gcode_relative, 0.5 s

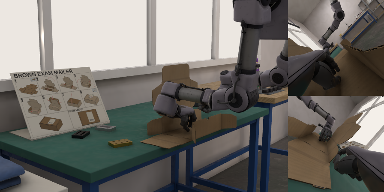R 481 -224 820, 13 44 -89, 25 85 46, 0, tips 33 78 94, 26 111 121, 5 40 64, -11 38 58, -27 36 55. L 404 19 821, 13 -47 -88, 5 88 -46, 11, tips 15 -36 123, 22 -62 125, 5 -63 125, -12 -63 122, -32 -64 109. Base. Camera -491 1353 1221, 65 -75 -16, -76 -65 0

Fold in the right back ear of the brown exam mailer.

T1 G91 G1 X-62.7 Y39.3 Z7.7 A-4.3 B1.4 C-11.4 S0.0
T2 G91 G1 X0.0 Y0.0 Z0.0 A0.0 B0.0 C0.0 S24.3
T2 M100 (thumb) 0.2 4.3 1.1
